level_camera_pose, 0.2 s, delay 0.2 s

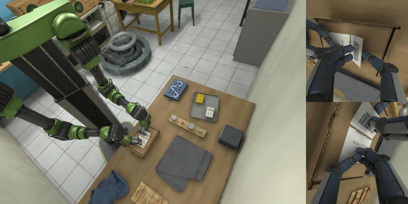R -260 999 346, 65 76 4, 76 -65 4, 0, tips 0 2 142, 12 6 147, -12 7 147. L -217 980 419, -19 92 -33, 50 39 77, 18, tips 0 20 145, 12 -16 146, -12 -16 146. Base. Camera 1873, -13 82 56, 99 16 0
R435750336565576504576435504000t500500500i500500500m500500500 L446745355481592467550539577018t500500500i500500500m500500500 B500500500

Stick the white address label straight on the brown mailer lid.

R434752336564577504577436504000t500498500i500494498m500494498 L446745355481592467550539577016t500499500
